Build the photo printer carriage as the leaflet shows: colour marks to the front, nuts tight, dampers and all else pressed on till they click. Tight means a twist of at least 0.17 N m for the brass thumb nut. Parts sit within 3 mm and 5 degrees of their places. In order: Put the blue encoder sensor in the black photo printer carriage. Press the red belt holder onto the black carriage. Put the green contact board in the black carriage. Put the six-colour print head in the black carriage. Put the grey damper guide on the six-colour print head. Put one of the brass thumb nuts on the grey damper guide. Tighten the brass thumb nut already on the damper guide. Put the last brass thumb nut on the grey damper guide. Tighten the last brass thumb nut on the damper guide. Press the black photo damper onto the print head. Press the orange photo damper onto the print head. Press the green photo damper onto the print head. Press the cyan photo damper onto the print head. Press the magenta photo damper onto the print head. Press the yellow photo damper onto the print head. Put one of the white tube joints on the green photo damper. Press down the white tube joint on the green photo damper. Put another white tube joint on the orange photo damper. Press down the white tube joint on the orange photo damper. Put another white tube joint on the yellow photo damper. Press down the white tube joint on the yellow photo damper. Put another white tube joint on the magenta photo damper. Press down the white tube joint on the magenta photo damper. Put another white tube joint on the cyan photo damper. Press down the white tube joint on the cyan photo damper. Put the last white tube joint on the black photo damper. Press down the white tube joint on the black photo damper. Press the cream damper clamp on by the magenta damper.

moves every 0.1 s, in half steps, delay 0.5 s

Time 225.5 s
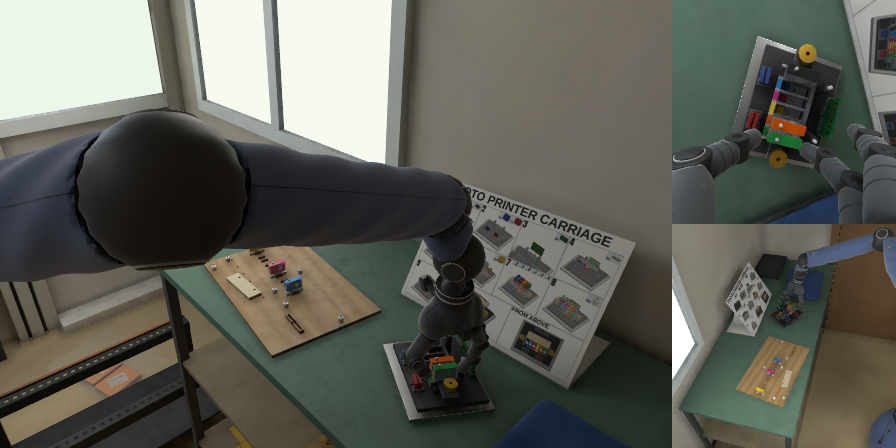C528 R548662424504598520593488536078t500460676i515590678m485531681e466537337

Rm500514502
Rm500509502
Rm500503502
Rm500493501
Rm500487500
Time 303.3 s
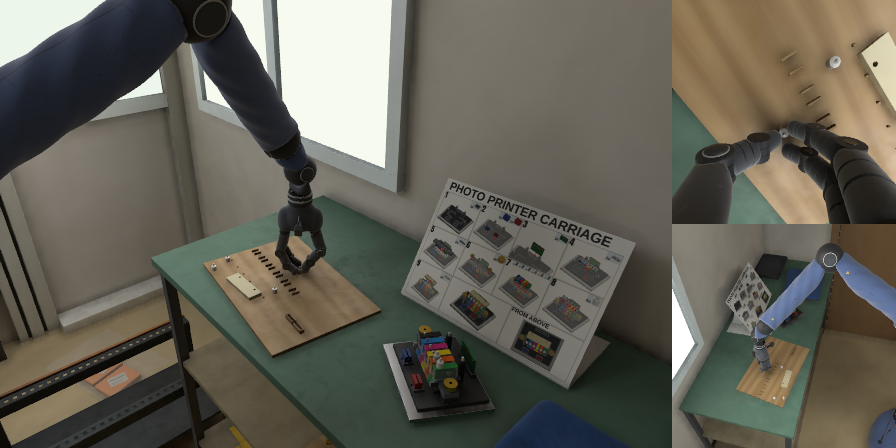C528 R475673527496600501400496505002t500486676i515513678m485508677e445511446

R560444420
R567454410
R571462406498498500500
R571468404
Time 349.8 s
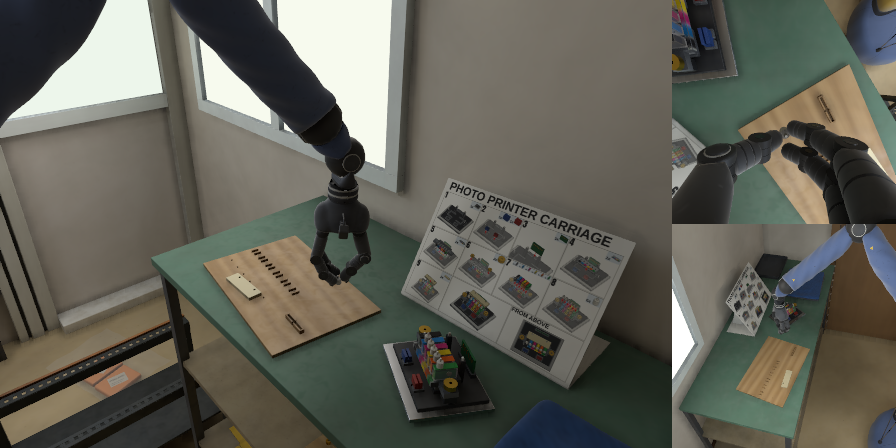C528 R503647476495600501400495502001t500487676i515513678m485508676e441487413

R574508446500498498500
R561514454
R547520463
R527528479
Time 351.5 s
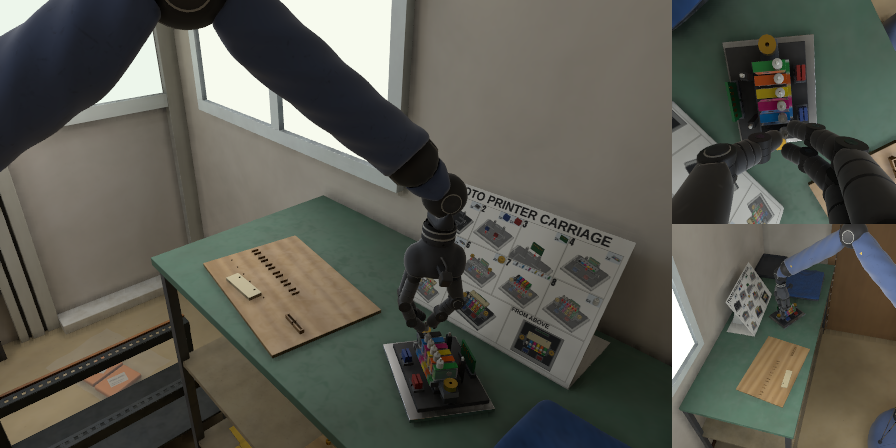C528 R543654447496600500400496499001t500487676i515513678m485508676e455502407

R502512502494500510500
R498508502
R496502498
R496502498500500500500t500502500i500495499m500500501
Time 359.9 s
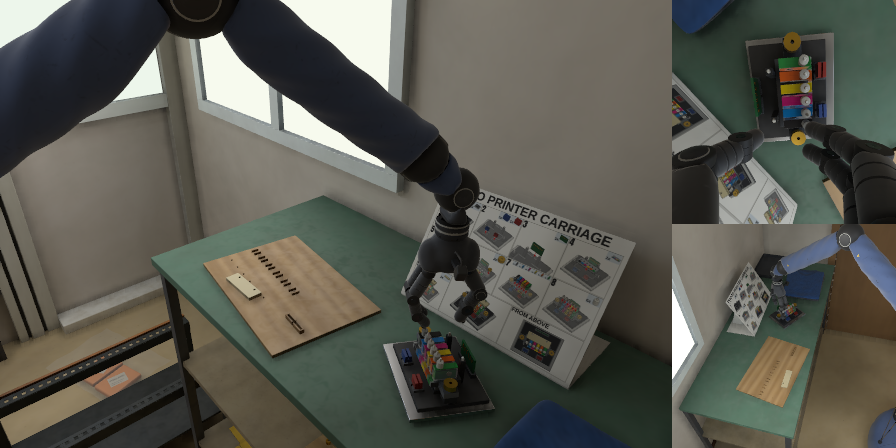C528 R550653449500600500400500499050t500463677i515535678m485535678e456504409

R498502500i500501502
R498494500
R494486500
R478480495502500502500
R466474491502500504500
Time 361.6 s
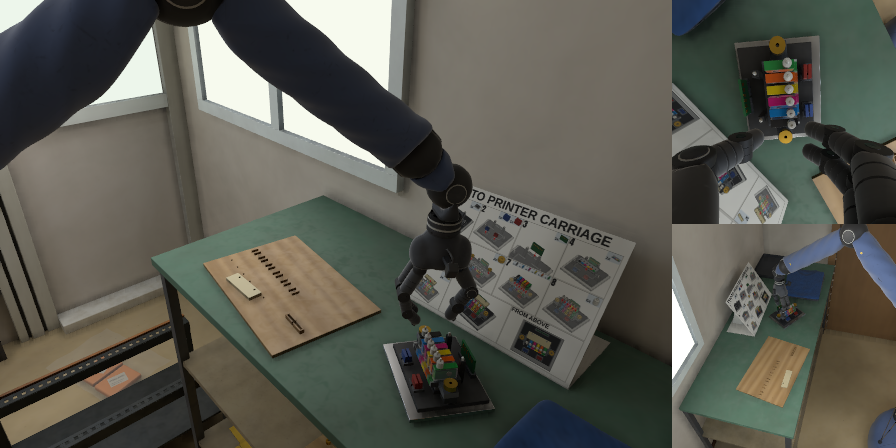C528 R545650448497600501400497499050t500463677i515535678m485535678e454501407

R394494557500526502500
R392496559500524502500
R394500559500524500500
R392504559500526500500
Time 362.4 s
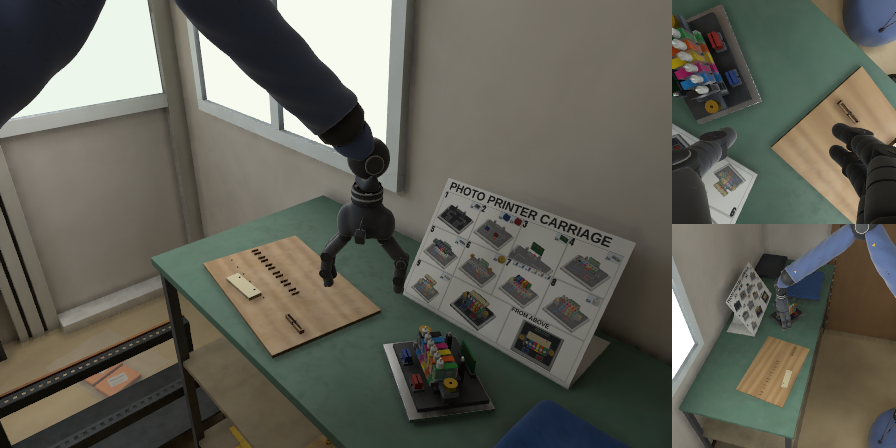C528 R510645469499600501404498527120t500428677i515570678m485571679e444488405

R396514555500524502500
R394518557500524500500
R396522557500524500500
R400524553502524502500
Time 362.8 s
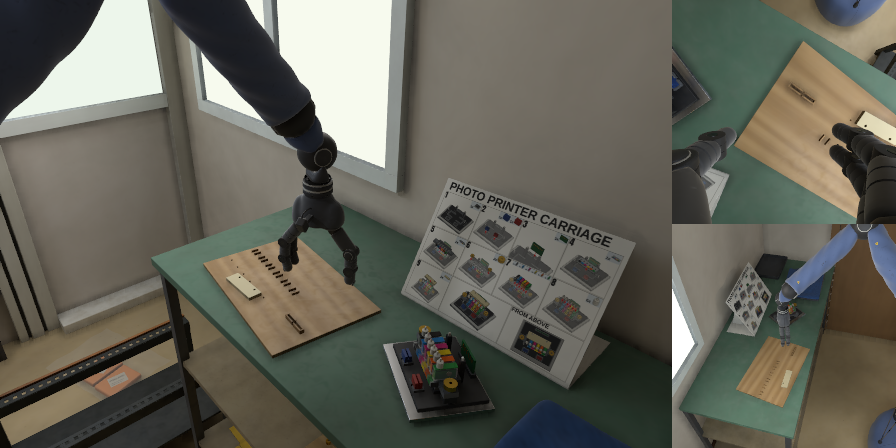C528 R487647482499600501411499546120t500428677i515570678m485571679e442486406

R411530547502522502500
R423532540500520500500e517542550
R437536532500516500500e515542550
R451538525502512500500e517544541
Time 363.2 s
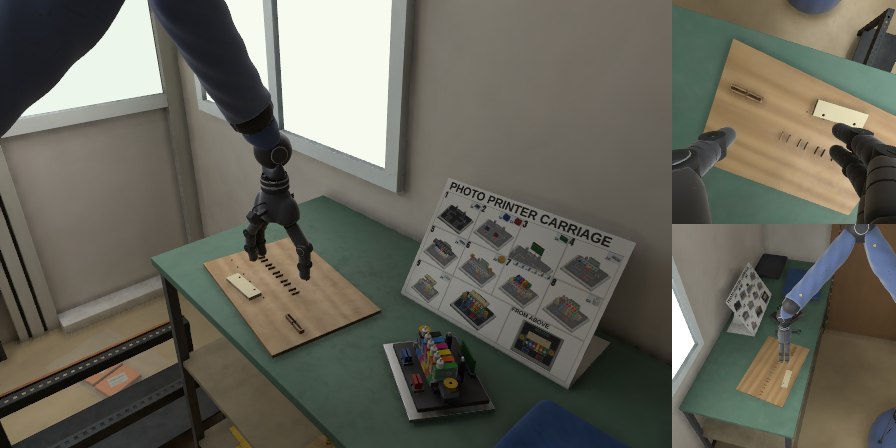C528 R464651495500600501421499562120t500428677i515570678m485571679e444489411

R474538511502506502500e517540531
R488532502e515534522
R496518498
hold
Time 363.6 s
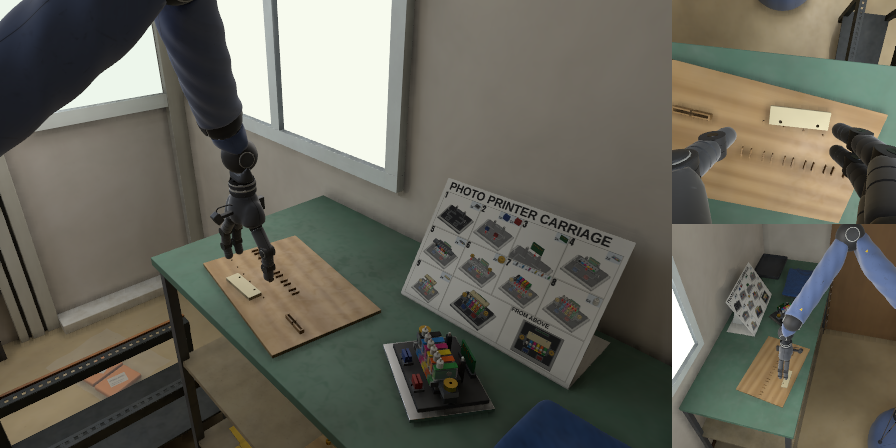C528 R446658506500600501433499574120t500428677i515570678m485571679e447496420

hold
hold
hold
hold
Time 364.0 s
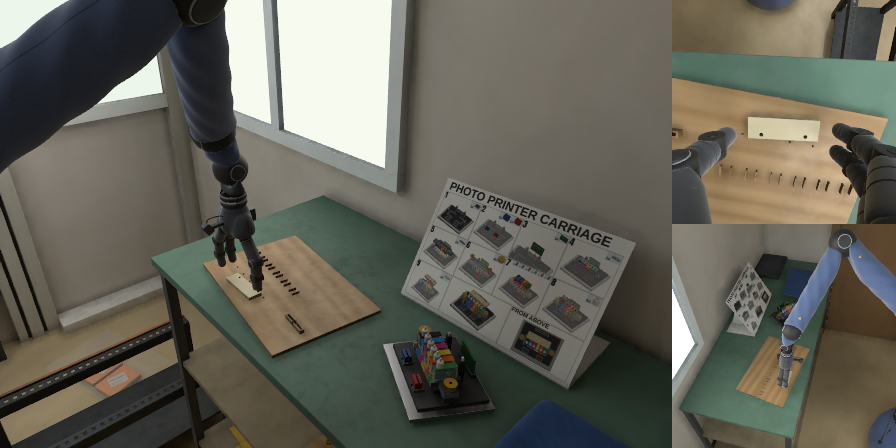C528 R441666509499600501436499577120t500428677i515570678m485571679e450503427

R500498498
R500498498
R500498498
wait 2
R500514496
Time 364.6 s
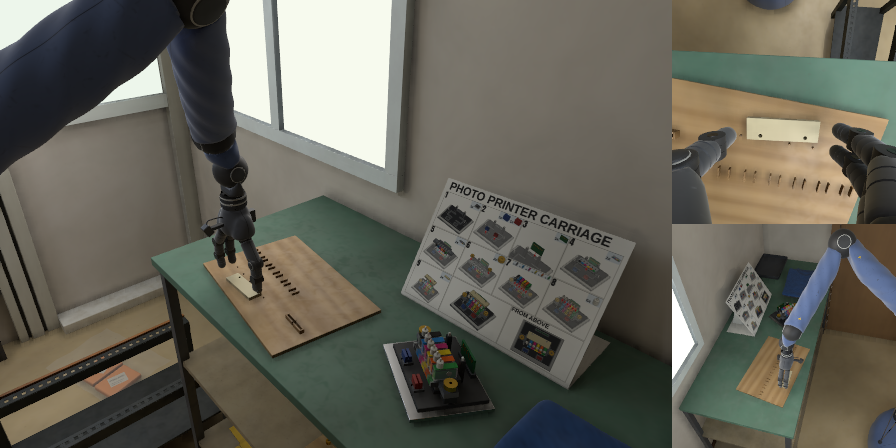C528 R441666509499600502436498576120t500428677i515570678m485571679e450504427

R500530496
R500534498
R500524498
R498510496
R498500496
hold
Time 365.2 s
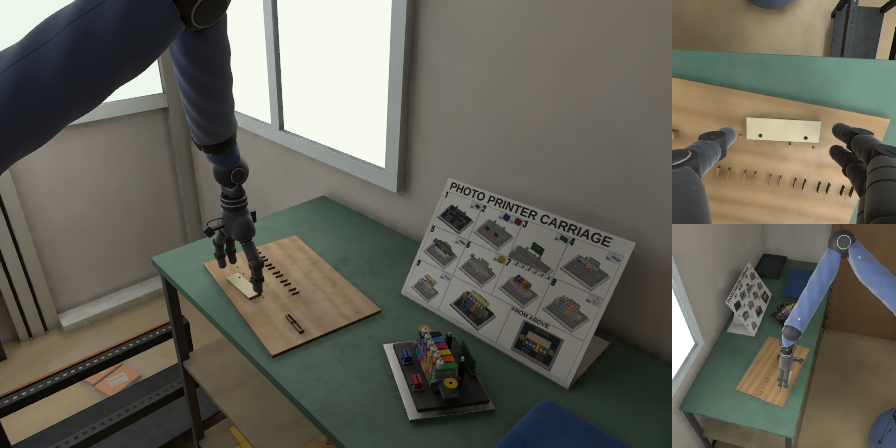C528 R441668508499600502436498576120t500428677i515570678m485571679e450505427

R498498498500500500500
hold
Rt500505500i500497500m500497500
Rt500506500i500490500m500490500
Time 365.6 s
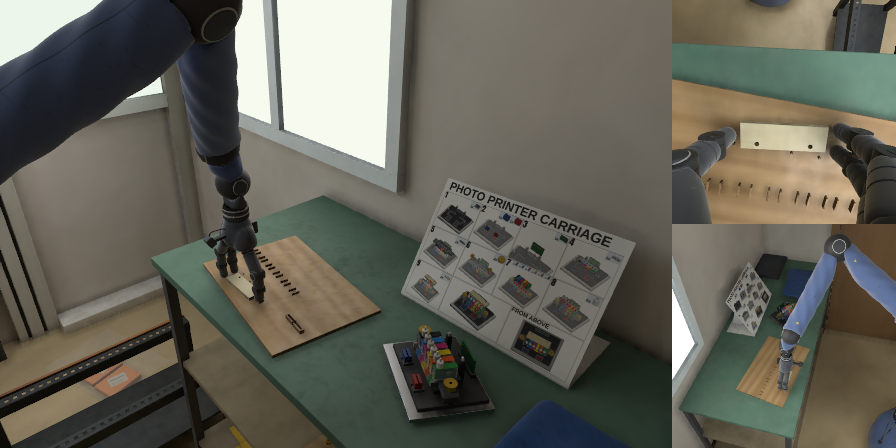C528 R441674509499600501436498576121t500428677i515570678m485571679e452509430

hold
Ri500496500m500496500
Rt500498500i500501500m500501500
Rt500503501i500497500m500498500
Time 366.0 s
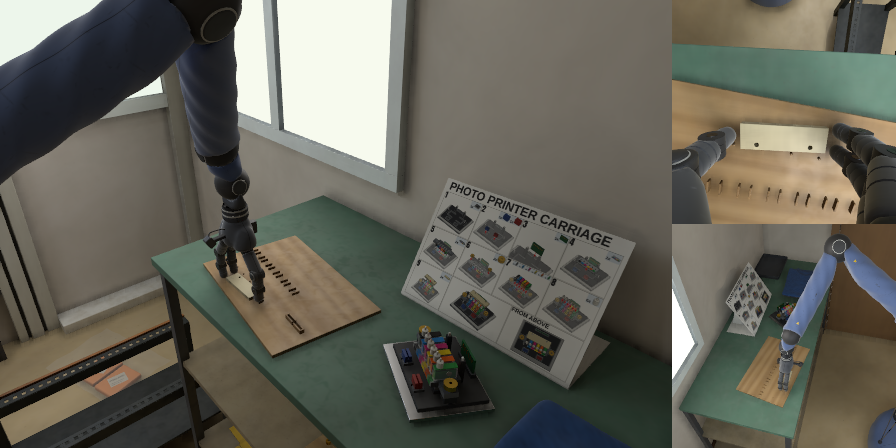C528 R441674509499600501435499576121t500427677i515570678m485571679e452509430

Rt500508501i500493500m500494500
Rt500514501i500489500m500489500
hold
Rt500514500i500488500m500489500
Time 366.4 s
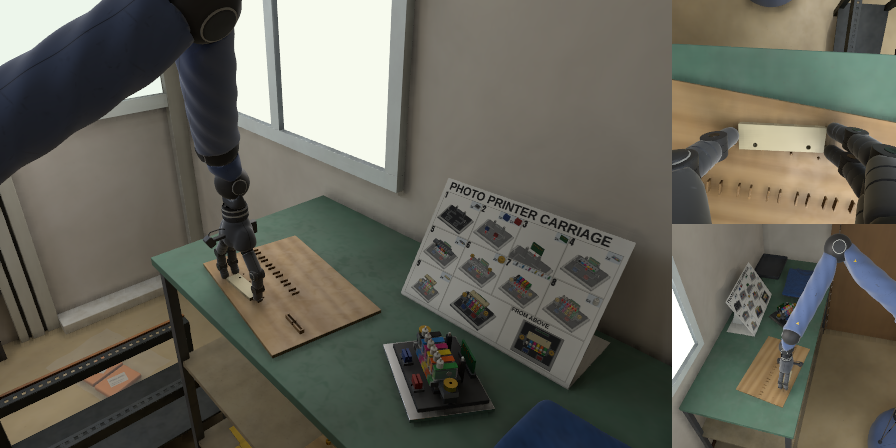C528 R441674509499600501435499576110t500431677i515563678m485564678e452509430

Rt500515500
Rt500514500
hold
R500494496
R502476494
R508454492500502500500
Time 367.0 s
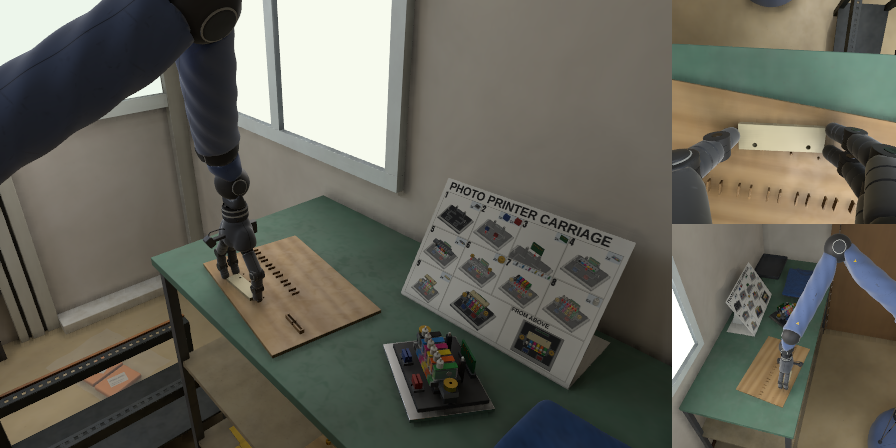C528 R441674509499600501435499576106t500433677i515561678m485562678e452509430

R529440481500506500500
R549438467500508500500
R571442454500512500500t500512500i500489500m500490500
R588448443500514500500e492466446
R596458437500514500500t500512501e493472450
R598464435500514500500i500490500m500491500
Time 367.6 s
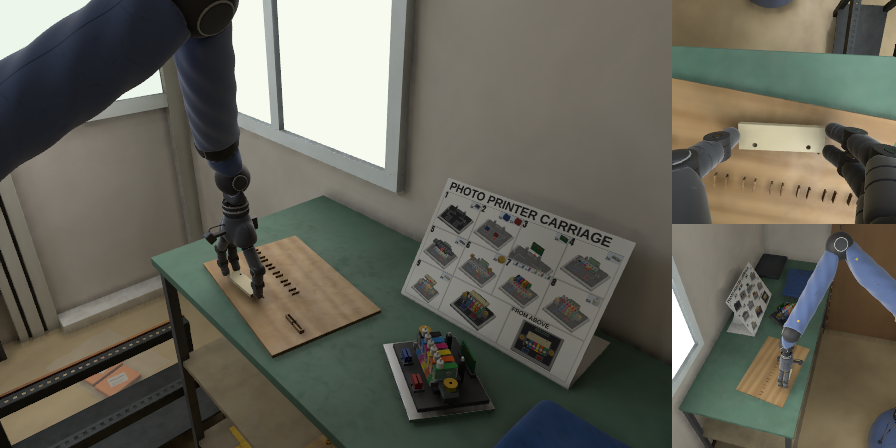C528 R442669508499600501436499577106t500433677i515561678m485562678e451506427

R602468435498514500500t500511501i500491500m500492500
R602474433498514500500
R604476433500514500500
R602478433500514500500i500492500m500493500
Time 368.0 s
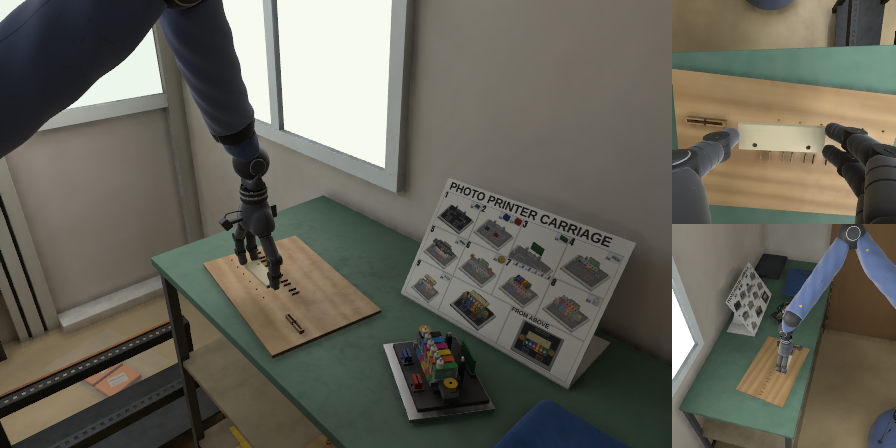C528 R457657498499600502443498582106t500433676i515561678m485561678e448496415

R604480431498514498500
R602484433498514498500t500510500e510510488
R600488435500514498500e514516490
R600490435500514498500e518522491
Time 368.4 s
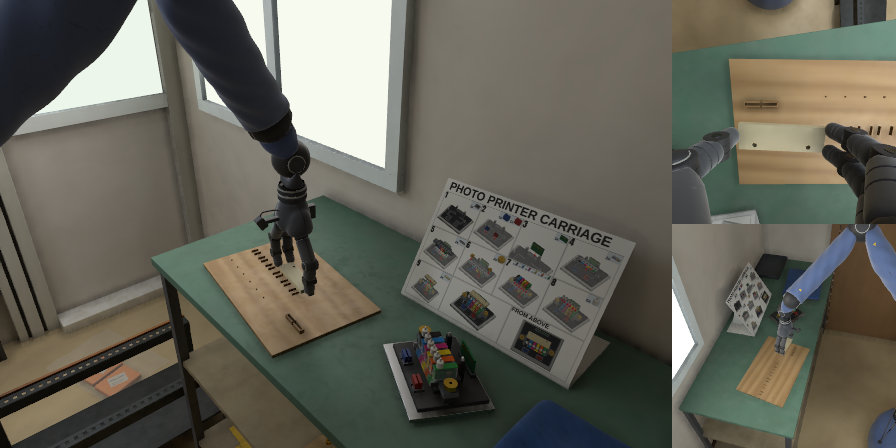C528 R479651484499600501452498588106t500432677i515561678m485561678e448491403

R602492433500514498500e522528493
R602494433498514498500
R602496435498514500500
R598500437500514498500i500493500m500494500
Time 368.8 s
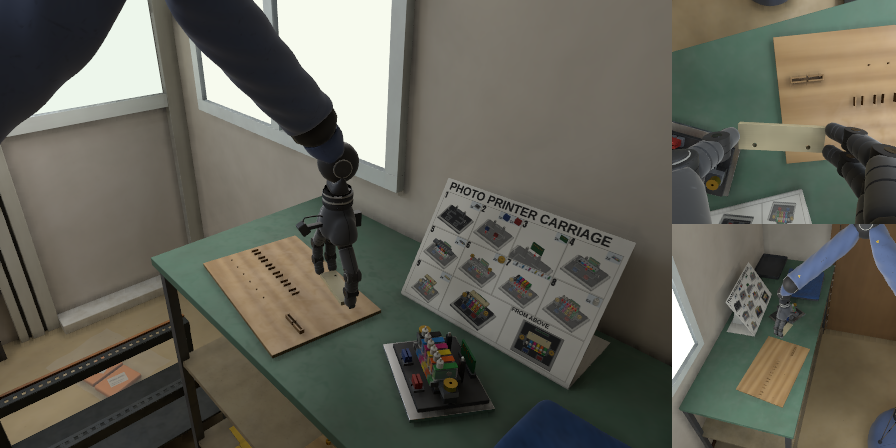C528 R502648469498600502461498592106t500432676i515561678m485561678e449491395

R590504441500514498500t500509501
R580506446500512498500
R567512458498510498500
R553518468498506498500
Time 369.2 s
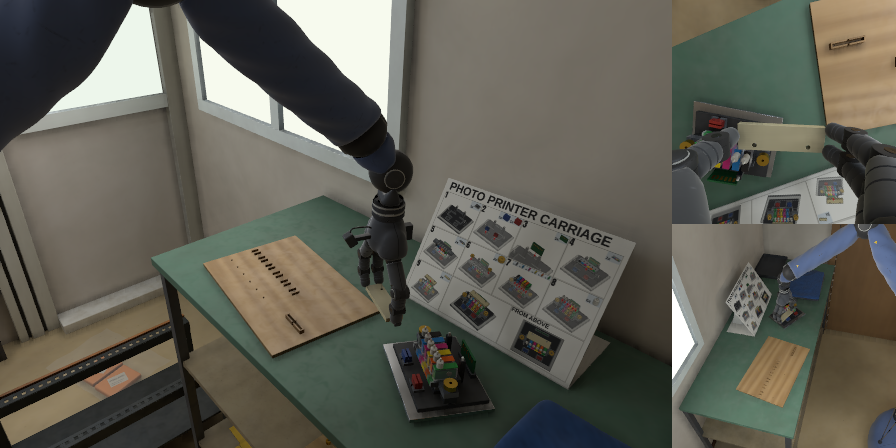C528 R525646454499600502472498596107t500432676i515561678m485561678e452495391

R529526481
R510528492
R498518498
R496504500500502498500
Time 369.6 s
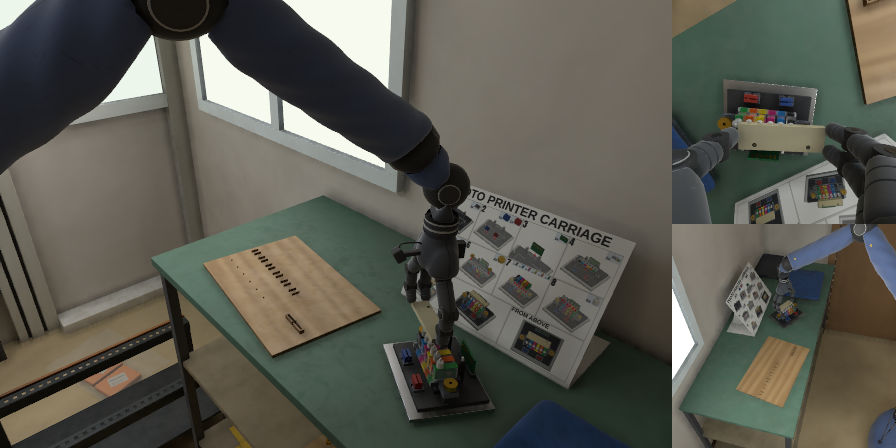C528 R545648441498600502481497598107t500432676i515561678m485561678e458503389

hold
R496496502500500498500
hold
hold
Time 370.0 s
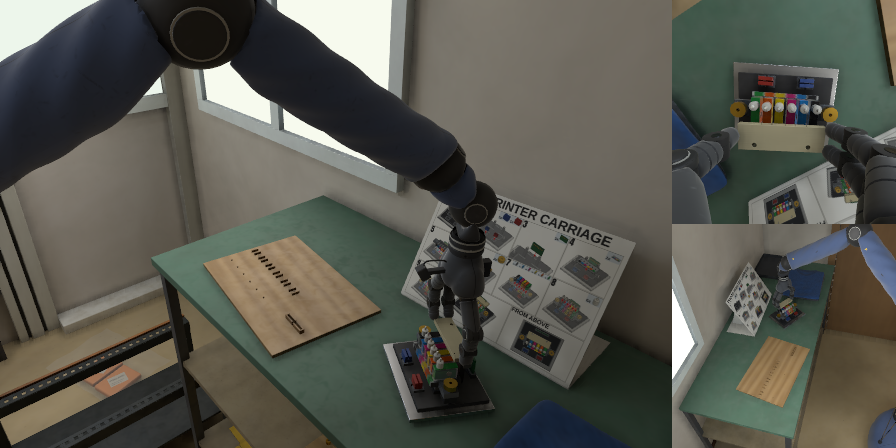C528 R553654436498600502484498599107t500432676i515561678m485561678e462510389

hold
hold
R496496502
hold
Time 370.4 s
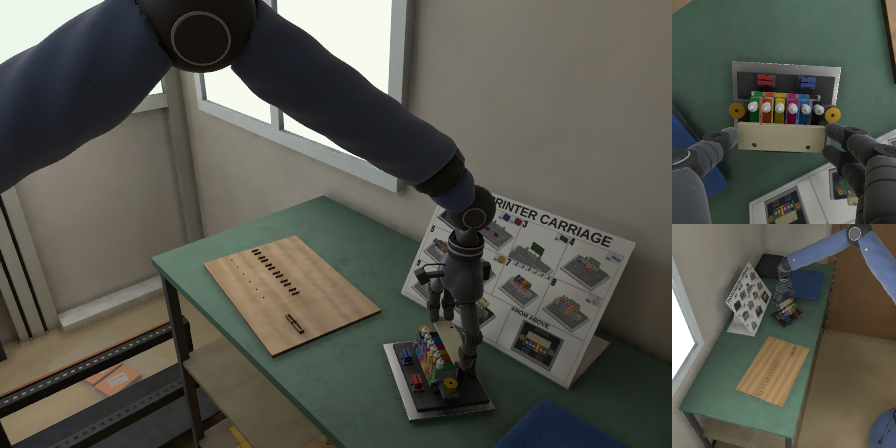C528 R553655436499600502485498599107t500432676i515561678m485561678e462510389

R496496502
hold
hold
hold
R496500500500500502500
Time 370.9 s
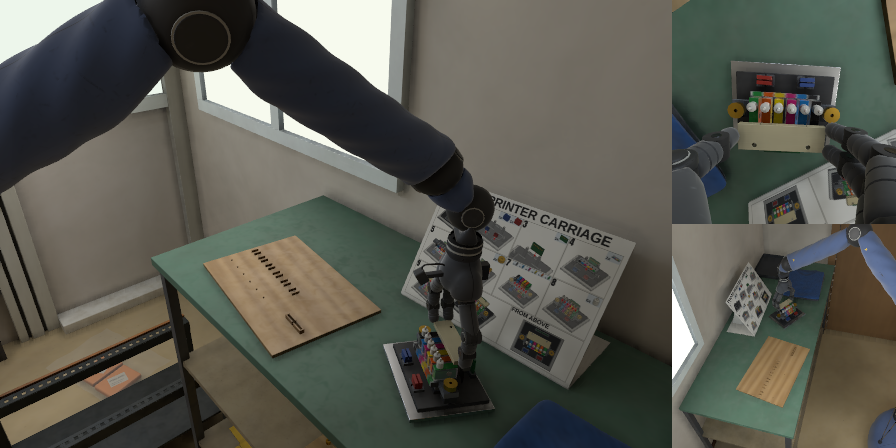C528 R553655436499600502485498599107t500432676i515561678m485561678e462510389

R496504502
R496508502500500502500
R496506502
R498504500
R498506500
R496508500
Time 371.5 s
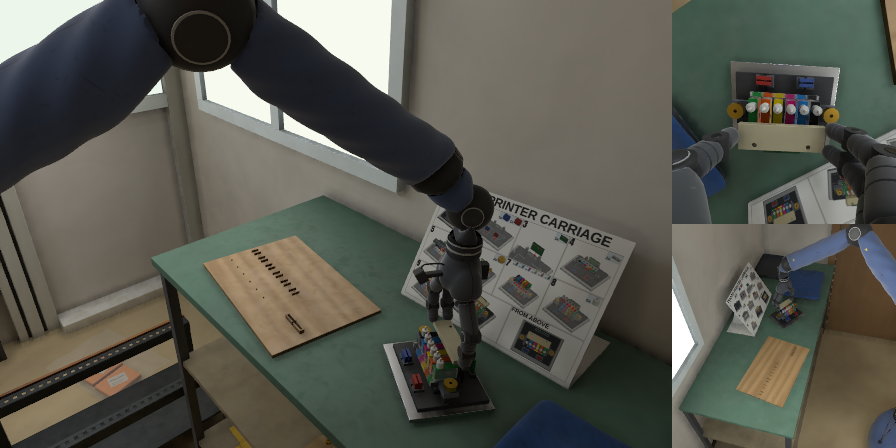C528 R553655437499600502485498599107t500432676i515561678m485561678e462510389

R496508500
R496506500
hold
Rt500510501i500492501m500492501
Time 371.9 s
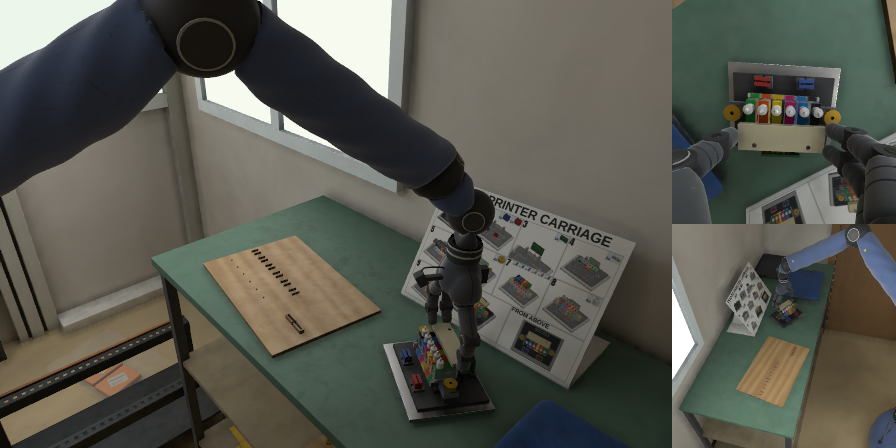C528 R553657437498600502485498599107t500432676i515561678m485561678e463511390

hold
R496502500i500491501
R496498500t500511501m500491501
R496494500t500513501i500490500m500490500
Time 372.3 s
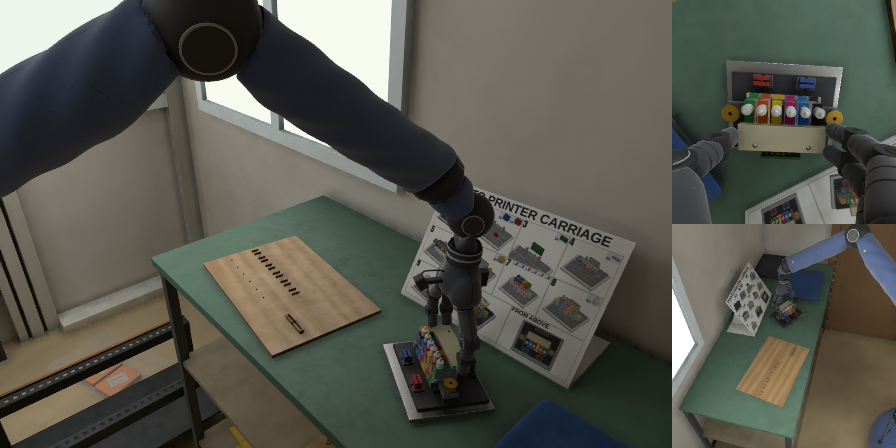C528 R553659437498600502485498599107t500432676i515561678m485562678e464513390

R496494500i500489500
Rt500513501m500490500
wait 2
R496496500t500506500i500495500m500495500
R496498500t500500499i500499500m500499500
Rt500498500i500502500m500502500
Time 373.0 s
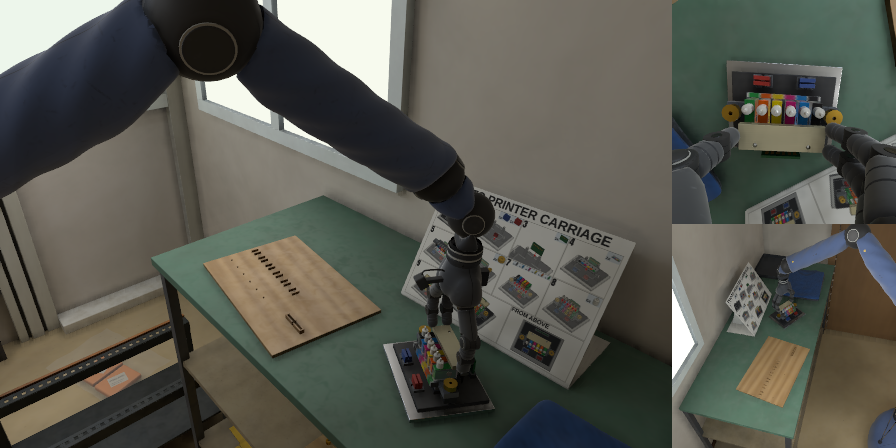C528 R553658437498600502485498599106t500433676i515561678m485561678e463512390

Rt500498500i500503500m500503500
Rt500497500i500504500m500504500
Rt500495500i500507500m500506500
Rt500498500
hold
R498494500t500502500
R496474500
R496450498
R488426492e480468503
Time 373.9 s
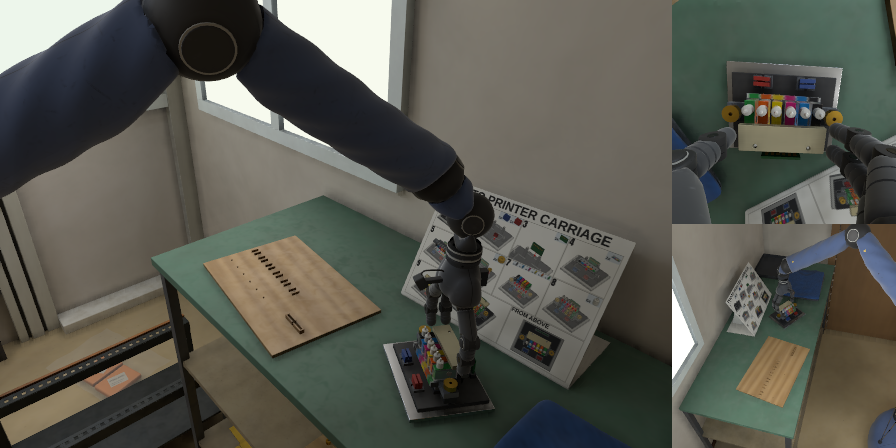C528 R553658437498600502485498599118t500427676i515567678m485567678e463512389

R478416483e474458495
R463416471e469450481
R451428459e465448469
R447446456e469458467
R449464459e475470469
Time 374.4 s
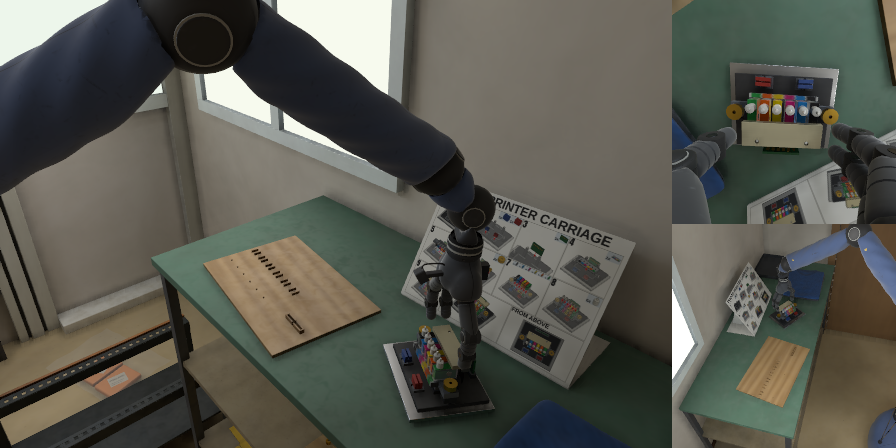C528 R553653437498600502485498599118t500429676i515569678m485569678e462509389

R457478465e483480477
R469486473
R480492487
hold
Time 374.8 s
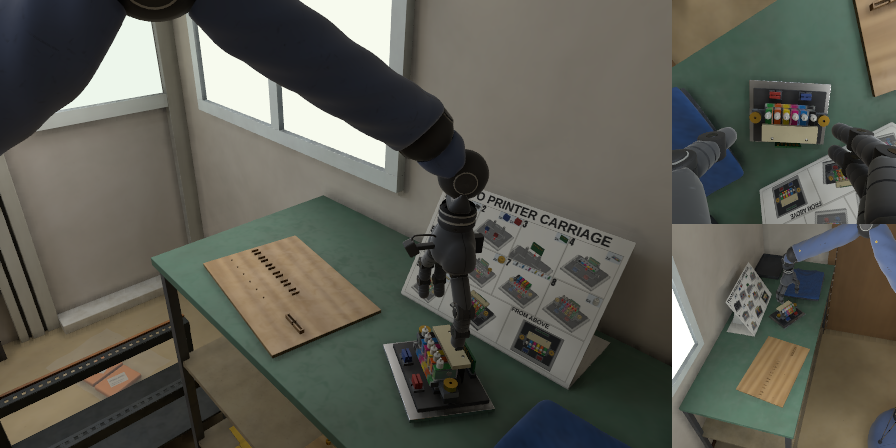C528 R546637430499600502485498599118t500429676i515569678m485569678e452495382

hold
hold
hold
hold
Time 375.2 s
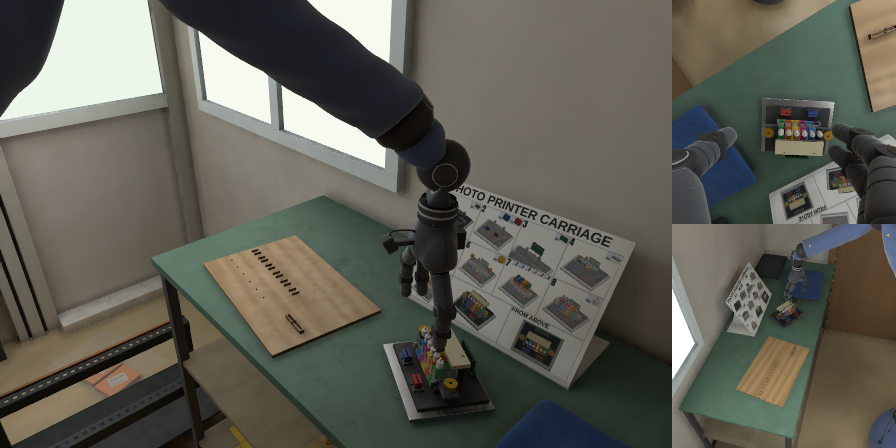C528 R536631423498600502485498599118t500429676i515569678m485569678e446487375

hold
hold
R498496500
hold
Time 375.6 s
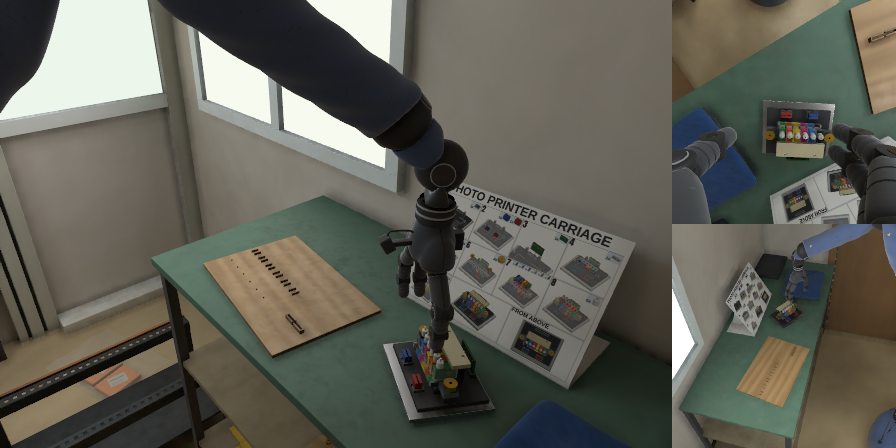C528 R536631422498600502485498599118t500429676i515569678m485569678e446487374

hold
hold
hold
hold
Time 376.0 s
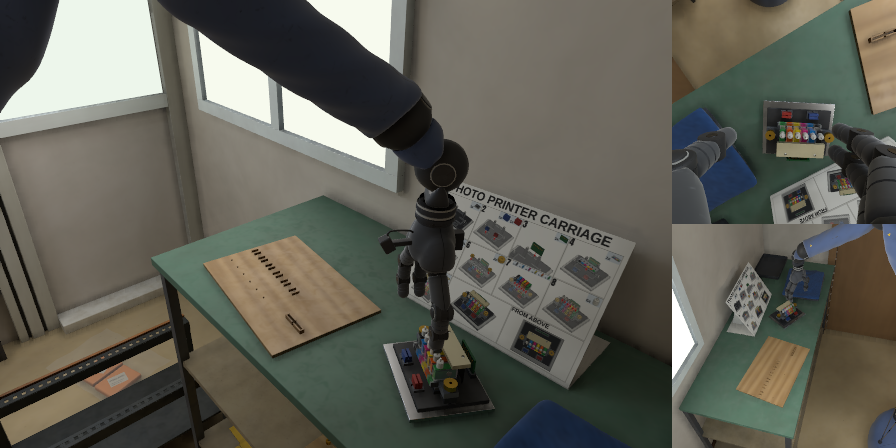C528 R536631422498600502485498599118t500429676i515569678m485569678e446487374

hold
hold
hold
hold
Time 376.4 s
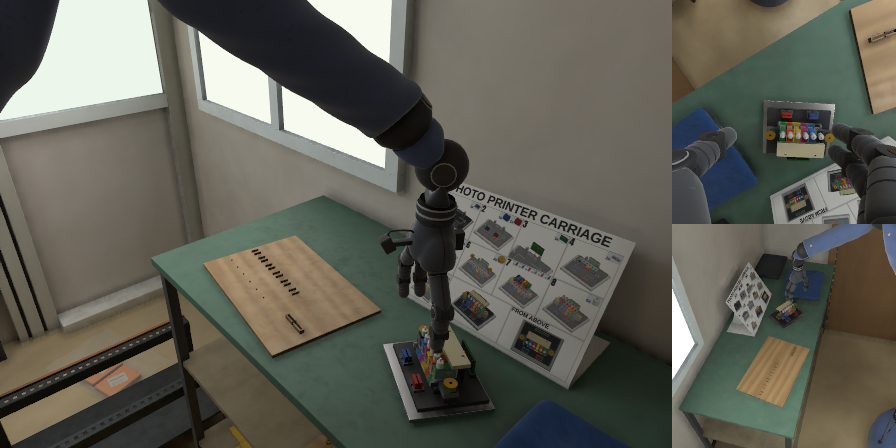C528 R536631422498600502485498599118t500429676i515569678m485569678e446487374

done
